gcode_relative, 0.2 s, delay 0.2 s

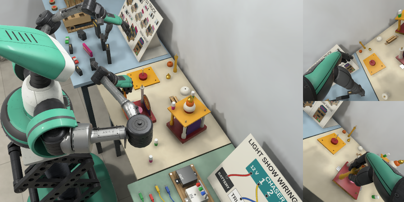R 394 56 142, 5 1 -100, 98 18 5, 6, tips 15 34 124, 24 55 126, 7 55 125, -10 42 56, -22 42 51. L 442 270 301, 0 0 -100, -100 0 0, 96, tips 15 12 123, 21 -106 124, 4 -106 125, -13 -107 122, -28 -104 102. Base. Camera 126 -907 1265, 25 59 -77, 92 -39 0

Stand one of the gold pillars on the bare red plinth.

T1 G91 G1 X0.0 Y0.0 Z0.0 A-0.4 B0.0 C0.0 S0.0
